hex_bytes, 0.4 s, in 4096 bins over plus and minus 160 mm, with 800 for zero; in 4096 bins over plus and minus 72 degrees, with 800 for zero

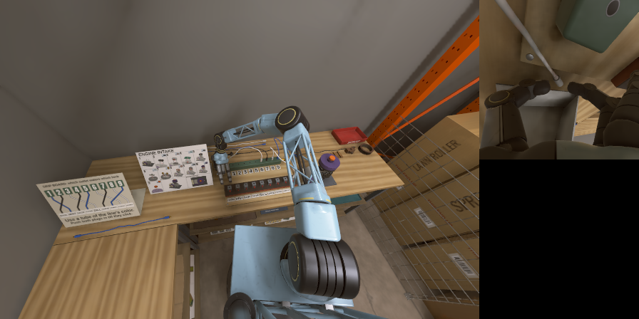R -154 980 625, -17 93 -32, 51 -19 -84, 29, tips 0 -28 158, 30 125 157, 0 25 160, -30 122 159. Base. Head 3 53. Camera 1004, 0 80 60, 100 0 0

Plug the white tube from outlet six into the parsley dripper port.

84F7C88E78028057FDCFA800800800800800800800800800800800800800800800800800
